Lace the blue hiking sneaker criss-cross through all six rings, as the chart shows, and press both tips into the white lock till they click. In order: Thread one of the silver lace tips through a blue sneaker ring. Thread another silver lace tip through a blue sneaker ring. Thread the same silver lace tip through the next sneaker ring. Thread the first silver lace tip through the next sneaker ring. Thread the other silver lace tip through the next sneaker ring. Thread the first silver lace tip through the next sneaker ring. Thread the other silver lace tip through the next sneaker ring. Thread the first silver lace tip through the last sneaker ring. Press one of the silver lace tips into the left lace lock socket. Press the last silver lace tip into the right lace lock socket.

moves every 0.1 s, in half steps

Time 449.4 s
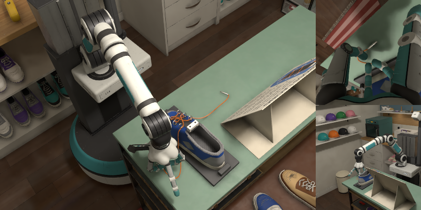C555 R488771378503600497580499561016t500484632i610464632m510513632r490513632l387463629e438691468

R480540501506468506500t500501500m499499500
R486534501504478504500t500502499i500500499m498498499r501498499l504501504
R494524500t500501500i502499498m500499500r500499500l501500500
R496516502500498502500t500500501i504499496
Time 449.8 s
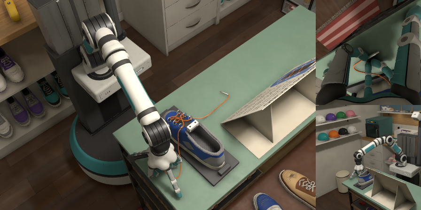C555 R486779378501600500571499571013t500486632i609464632m509512632r491512632l389464631e439693466

R498510502t500499501i504499496m501501501l498499498
Ri503499497
Ri503499497
Rt500501500i503499497m499499500r501499500
Rt500505500m497496500r503497500
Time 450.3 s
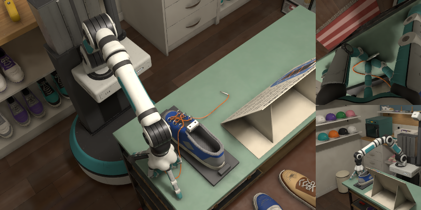C555 R486780378500600500571500571014t500486632i611464631m509512632r491512632l387463629e439693465

Ri502499498
Rt500505500m497496500r503496500
Rt500505500m497496500r503496500
Rt500501500m499500500r503496500
